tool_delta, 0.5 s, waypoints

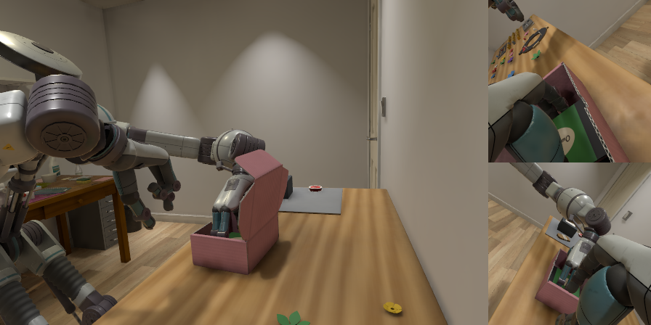R -175 172 562, 13 96 23, 43 -26 87, 21, tips 21 29 154, 23 87 155, 9 55 93. L -46 324 753, 9 99 -4, 43 0 90, 86, tips 22 -6 153, 30 -112 154, 6 -112 154. Base. Camera 351, -1 16 99, 100 6 0

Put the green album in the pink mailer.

R500500500500500500501t500500500i500500500m500500500 L500500504500500500487t500498500i500502500m500500500 B500500500
